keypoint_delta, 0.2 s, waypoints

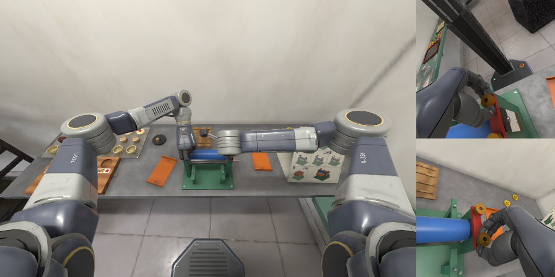R 102 507 356, -1 100 0, 52 0 86, 18, tips 15 31 124, 24 65 125, 6 64 125, -10 43 56, -22 42 51. L -103 507 360, 1 100 0, -16 0 99, 18, tips 16 -32 124, 24 -65 125, 7 -66 125, -10 -43 56, -22 -42 51. Base. Head 0 48. Camera 1527, 0 75 67, 100 0 0

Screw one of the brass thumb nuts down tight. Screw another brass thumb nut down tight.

R499500501502500517499500482t503525491i498486495m499486494r500500500l500500500 L502499500509501486488501514t499476490i498512496m499513495r500500500l501502502 B501500500
